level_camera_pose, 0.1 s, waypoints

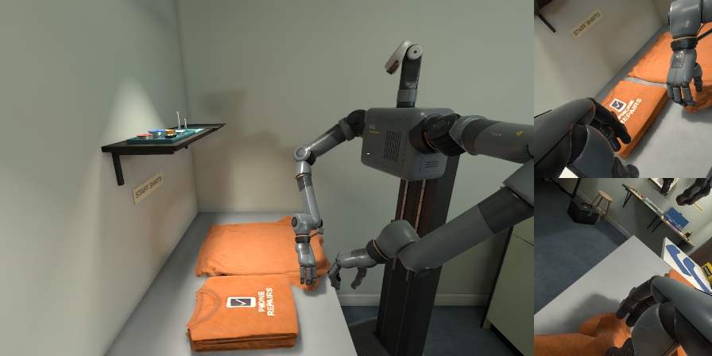R 159 687 852, 0 100 -1, 3 -1 -100, 37, tips 17 20 123, 26 73 124, 6 74 125, -15 74 121. L 228 519 619, -8 100 4, 93 9 -35, 28, tips 17 -24 124, 26 -69 125, 6 -69 125, -15 -69 121. Base. Camera 722, -1 29 96, 100 2 0
R540672463500600499503499400037t500500500i500500500m500500500r500500500 L557630405492600504593509465028t500500500i500500500m500500500r500500500 B500500500

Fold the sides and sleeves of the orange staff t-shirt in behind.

R540675463500600499503499400037t499500500 L557630405492600503594509466028t500501499i500500499
